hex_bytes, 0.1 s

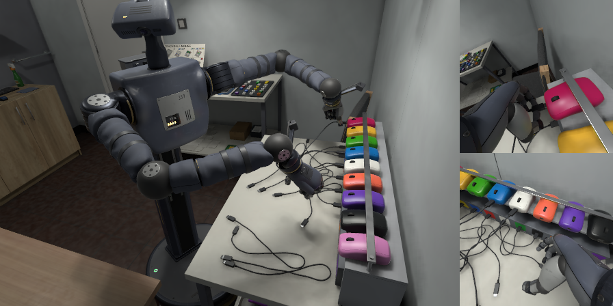R 179 550 688, -8 87 48, 92 25 -30, 50, tips 15 2 124, 15 91 125, 6 43 74, -10 40 66, -21 39 59. L 420 540 1067, 23 96 -13, -23 -7 -97, 1, tips 17 -35 106, 19 -56 108, 7 -45 63, -10 -44 56, -22 -42 51. Base. Camera 672, -4 51 86, 100 8 0

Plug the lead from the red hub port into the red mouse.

8008008008008008007AD8008008008008008008008008008008008008008008008087FD804800800800FFF800800800800800800800800800800800800800800800800800800
